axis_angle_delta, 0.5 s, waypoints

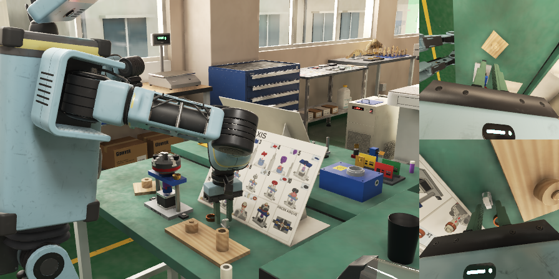R 435 -217 24, 1 1 -100, -95 30 -1, 28. L 383 195 259, 0 0 -100, 100 -2 0, 15. Base. Camera -389 -1135 643, 62 73 -28, 76 -65 -2

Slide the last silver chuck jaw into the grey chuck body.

right position: 0.0 0.0 0.1; gripper: 0.0
left position: 0.0 0.0 0.0
base: 0.0 0.0 0.0
